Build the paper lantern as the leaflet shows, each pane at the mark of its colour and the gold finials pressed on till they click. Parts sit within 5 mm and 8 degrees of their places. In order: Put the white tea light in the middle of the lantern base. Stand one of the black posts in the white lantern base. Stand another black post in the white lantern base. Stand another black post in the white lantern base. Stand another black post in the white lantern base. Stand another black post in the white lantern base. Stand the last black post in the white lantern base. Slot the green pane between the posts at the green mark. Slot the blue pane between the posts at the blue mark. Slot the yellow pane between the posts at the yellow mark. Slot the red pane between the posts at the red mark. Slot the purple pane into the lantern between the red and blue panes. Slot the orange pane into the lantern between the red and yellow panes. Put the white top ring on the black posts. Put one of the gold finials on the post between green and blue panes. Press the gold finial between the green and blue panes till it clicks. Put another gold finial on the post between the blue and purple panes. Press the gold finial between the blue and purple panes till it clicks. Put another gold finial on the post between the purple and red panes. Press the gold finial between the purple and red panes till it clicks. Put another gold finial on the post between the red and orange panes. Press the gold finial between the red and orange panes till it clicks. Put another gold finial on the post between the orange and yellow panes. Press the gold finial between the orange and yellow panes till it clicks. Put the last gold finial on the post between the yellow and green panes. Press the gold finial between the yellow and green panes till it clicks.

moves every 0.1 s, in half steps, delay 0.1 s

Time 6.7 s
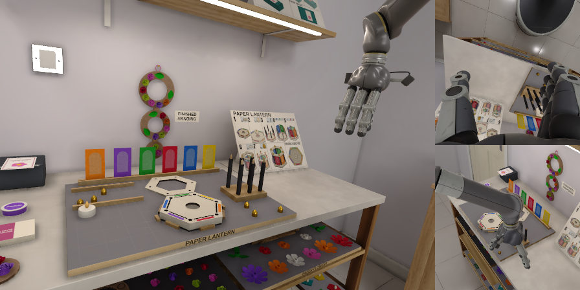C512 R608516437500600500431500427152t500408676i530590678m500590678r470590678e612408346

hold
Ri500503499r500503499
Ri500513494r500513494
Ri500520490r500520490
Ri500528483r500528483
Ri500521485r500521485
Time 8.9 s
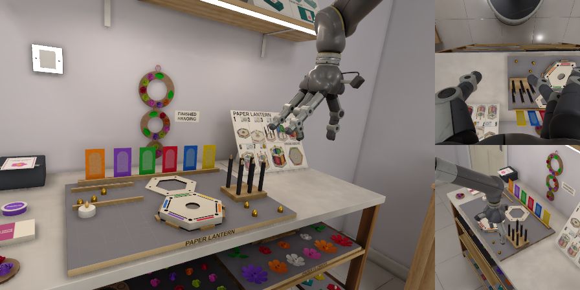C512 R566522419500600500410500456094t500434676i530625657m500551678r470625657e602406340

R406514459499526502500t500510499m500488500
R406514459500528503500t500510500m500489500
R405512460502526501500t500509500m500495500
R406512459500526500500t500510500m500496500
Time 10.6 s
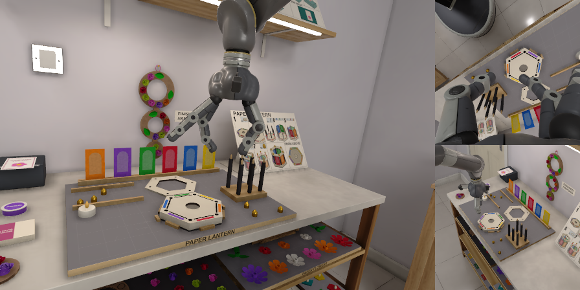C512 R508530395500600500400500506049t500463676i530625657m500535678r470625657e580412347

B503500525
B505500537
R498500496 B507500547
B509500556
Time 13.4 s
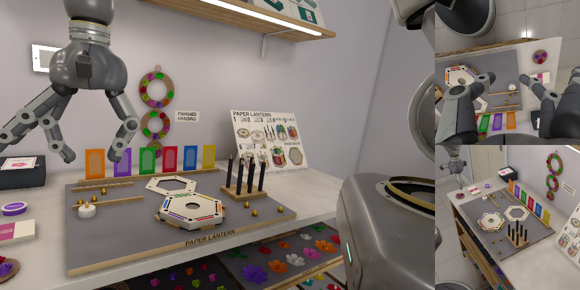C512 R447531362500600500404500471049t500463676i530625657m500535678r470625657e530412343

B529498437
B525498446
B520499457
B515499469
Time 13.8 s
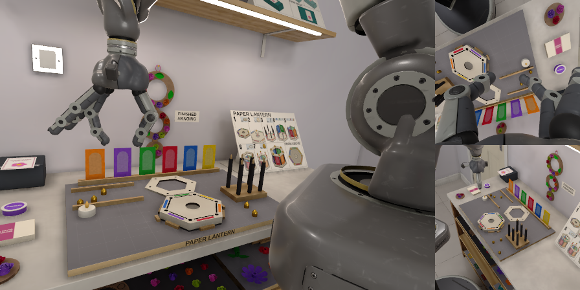C512 R448531394500600500400500490049t500463676i530625657m500535678r470625657e526412358

R501498496 B509499481
hold
R498498496
R500498497
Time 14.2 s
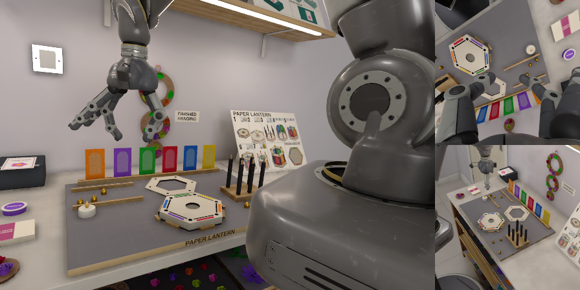C512 R449531404500600500400500497049t500463676i530625657m500535678r470625657e525412364

hold
hold
hold
R497506498 B500500500
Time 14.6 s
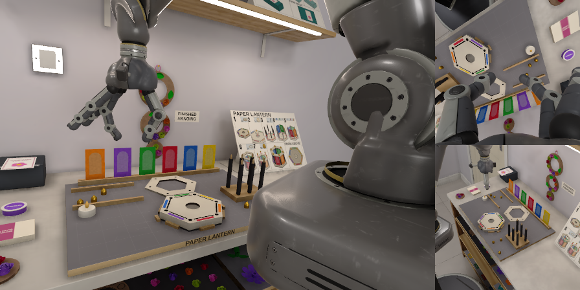C512 R449530403500600500400500497049t500463676i530625657m500535678r470625657e525412363

R490516497
R478534493500498500500
R465552487
R455566484501496498500
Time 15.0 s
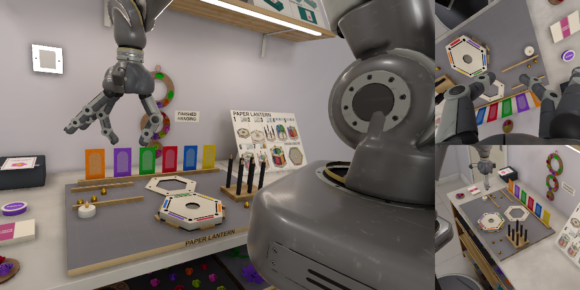C512 R447534403500600500400500496049t500463676i530625657m500535678r470625657e522414365

R450574483501494498500
R449578482500494500500
R449578482500496500500
R450574483502496501500
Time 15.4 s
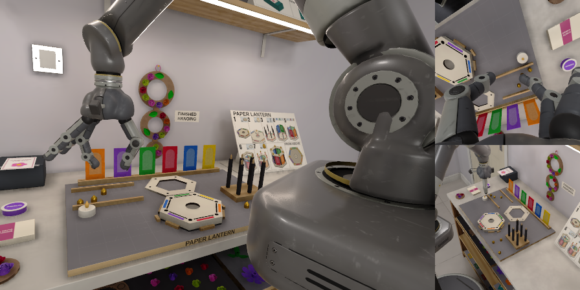C512 R436550399502600500400502492049t500463676i530625657m500535678r470625657e510423371

R453568483502496501500
R467552488
R479532492
R491512496500498503500
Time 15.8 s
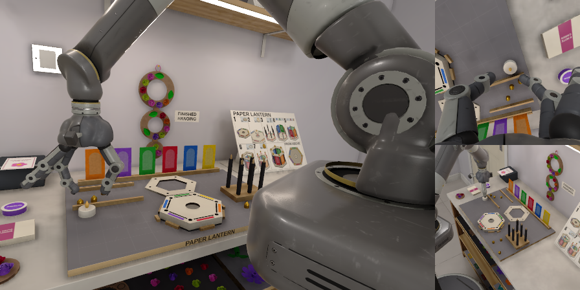C512 R426565395502600500401502490049t500463676i530625657m500535678r470625657e498433374

R498504499
R500500500500500500500
hold
hold
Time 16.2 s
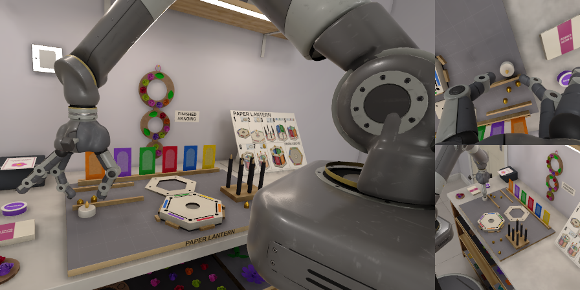C512 R425567395502600500401502490049t500463676i530625657m500535678r470625657e497435375

hold
hold
R500512500
R500526500
R500538500
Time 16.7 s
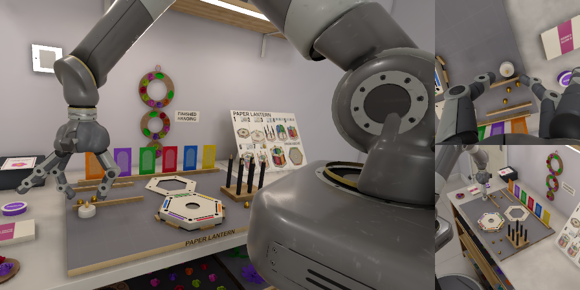C512 R425568395502600500401502490049t500463676i530625657m500535678r470625657e496435375

R503540500t500504500m500496500
R502530501t500505500m500495500
R502516501t500505500m500495500
R500506500t500505500m500495500
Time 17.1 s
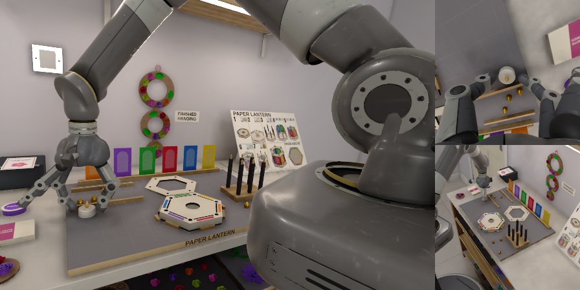C512 R425576395502600500401502490044t500465676i530625657m500532678r470625657e493439376

Rt500502499i500499501m500497499r500499501
Rt500505499i500495504m500492498r500495504
Rt500501500i500499500m500498500r500499500
Rt500504499i500498502m500495499r500498502
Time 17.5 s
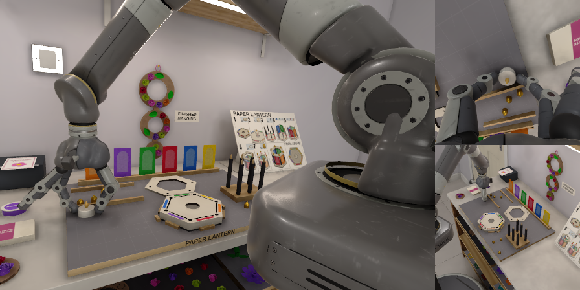C512 R425577395502600500401502490035t500469675i530623658m500527677r470623658e493440376

Rt500507498i500494505m500490497r500494505
Rt500509498m500487496
Rt500509498i500492506m500487496r500492506
Ri500492506r500492506
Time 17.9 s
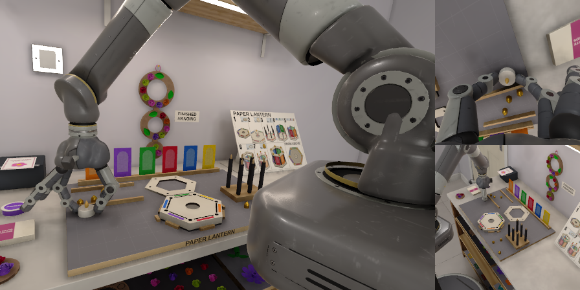C512 R425577395502600500401502490031t500471675i530618663m500526677r470618663e493440376

Ri500492505r500492505
Ri500492505r500492505
Ri500492505r500492505
Ri500492505r500492505
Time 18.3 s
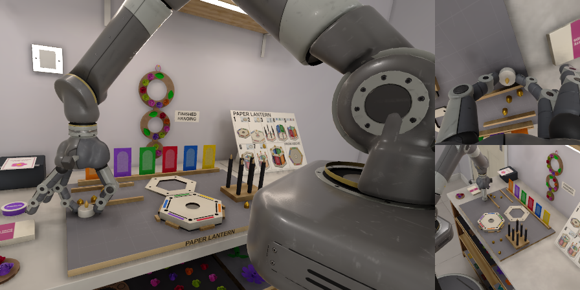C512 R425577395502600500401502490031t500471675i530608669m500526677r470608669e493440376

R504494501i500492505r500492505
R512486504
R534478508
R559474511
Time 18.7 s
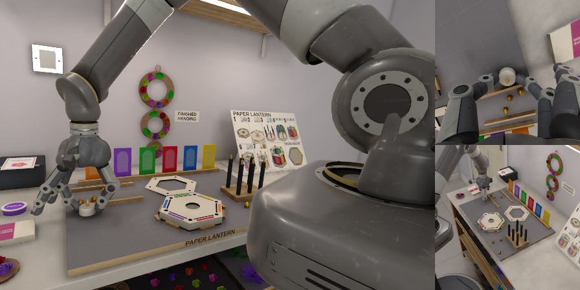C512 R426575395502600500401502490031t500471675i530599675m500526677r470599675e494438376

R578474515
R590478519
R593484521
R595488520
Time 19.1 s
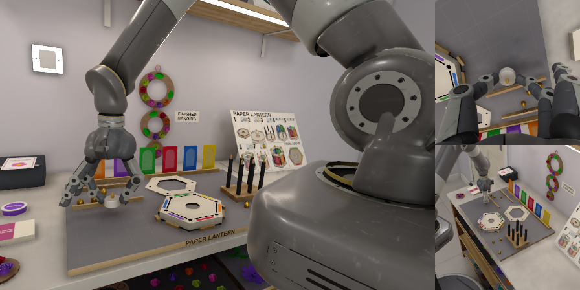C512 R442570398501600501401501490031t500471675i530598675m500526677r470598675e505429376

R595492520
R595494520
R596498521
R596500521
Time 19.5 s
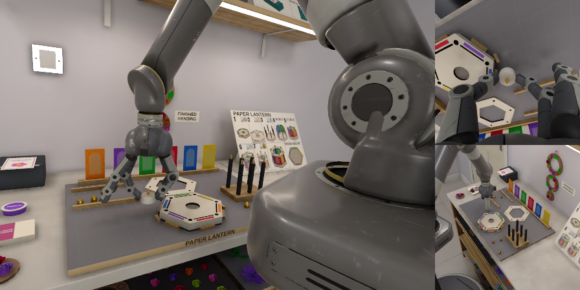C512 R464568403501600501401501490031t500471675i530598675m500526677r470598675e518421376

R593502518
R586506518
R564506514
R541504508
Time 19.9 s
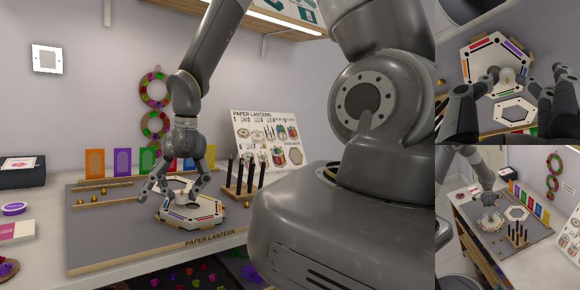C512 R484569407501600500401501490031t500471675i530598675m500526677r470598675e528417376

R518500503
R504500501
hold
hold
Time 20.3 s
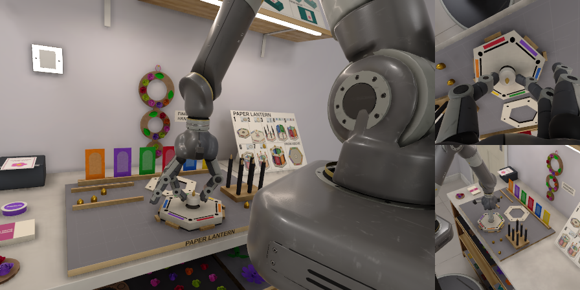C512 R490569408502600500401502490031t500471675i530598675m500526677r470598675e531417376

hold
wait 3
R501502498
R501506498
R500508500
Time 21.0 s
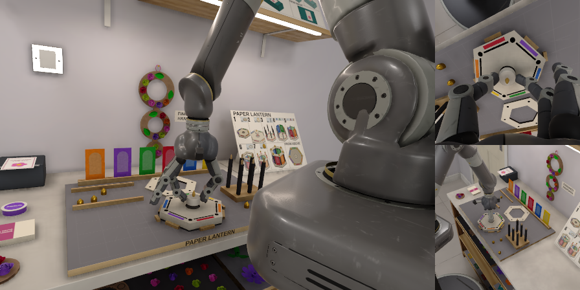C512 R490570408502600500401502490031t500471675i530598675m500526677r470598675e531417376

R500508500
R500506500
R500506500t500504499m500493498
Rt500501500m500499500
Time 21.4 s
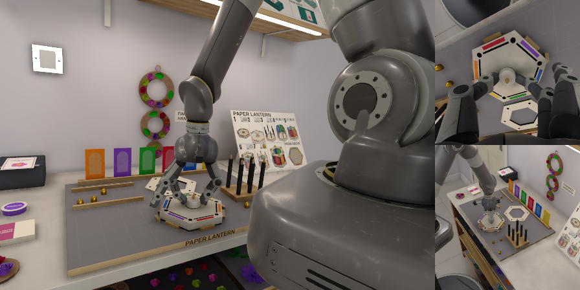C512 R490571408502600500401502490031t500471675i530598675m500526677r470598675e530418377

R500502500t500498500m500501500
Rt500497500m500503500
Rt500496500m500503500
Rt500492500i500507496m500508500r500507496
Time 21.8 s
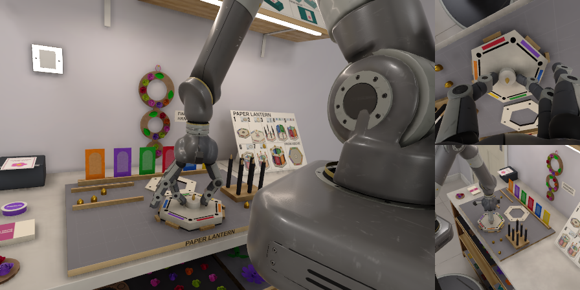C512 R490572408502600500401502490036t500469675i530598675m500528677r470598675e529418378

Ri500514491m500508500r500514491
Rt500494500i500519487r500519487
Ri500518487r500518487
R500496500t500509500i500514489m500491500r500514489
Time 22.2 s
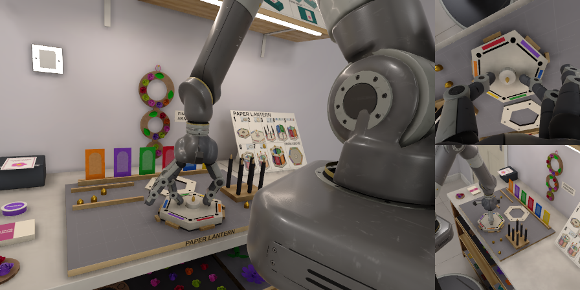C512 R490572408502600500401502490051t500462676i530613666m500536677r470613666e529418378

R500486500t500511500m500489500
R505472504500502500500t500507500m500494500
R512454511500506500500t500503499i500501500m500496499r500501500
R528448523499516502500t500502500i500501499m500498500r500501499
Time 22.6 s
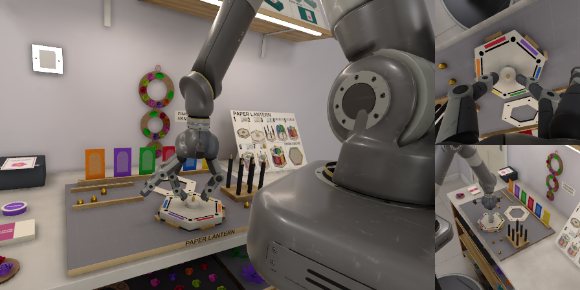C512 R491567409502600500400502491034t500470676i530624657m500528677r470624657e531416376

R545452540500528503500i500499500r500499500
R558458552500538503500t500505499i500497502m500493498r500497502
R565458557499546504500t500502501i500503497m500499501r500503497
R569458558499550504500t500502500i500505496m500498500r500505496
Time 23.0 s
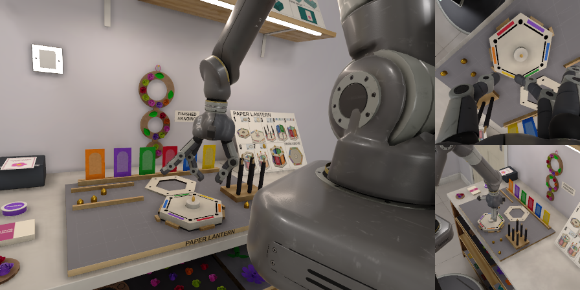C512 R501556418500600501401499515027t500473675i530618662m500523676r470618662e540411370

R569458558502550504500t500505499i500503497m500494499r500503497
R566460558502548504500t500501500i500505496m500498500r500505496
R564462554500544503500t500499500m500502501
R555468547502534501500t500498501
